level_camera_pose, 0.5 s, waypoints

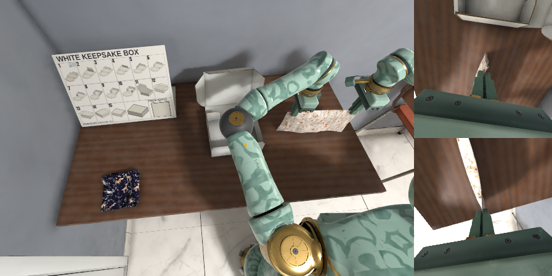R 527 624 469, 0 100 1, -2 -1 100, 2. L 309 624 465, -1 100 2, -1 -2 100, 2. Base. Camera 764, -2 87 50, 100 2 0
R632656367500600501498499600002 L577656366499600502499498600002 B500500500

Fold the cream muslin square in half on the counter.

R632655378500600505498495600000 L577655377499600505499495600004
